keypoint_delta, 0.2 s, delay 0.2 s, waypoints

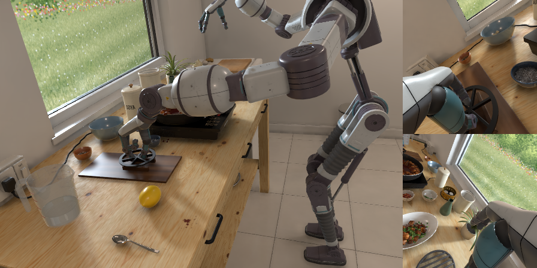R 54 247 1960, 1 100 0, -96 1 -29, 119, tips 21 -14 152, 30 130 154, 6 130 155. L -277 528 987, 0 100 0, 97 0 -25, 8, tips 22 -42 153, 22 -87 154, 9 -54 85. Base. Camera 1461, -4 43 90, 100 10 0

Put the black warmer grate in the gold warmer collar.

R501500501500501499499500499t500500500i500500500m500500500 L500462501492501501508501497t502482494i503518496m500499495 B499499500
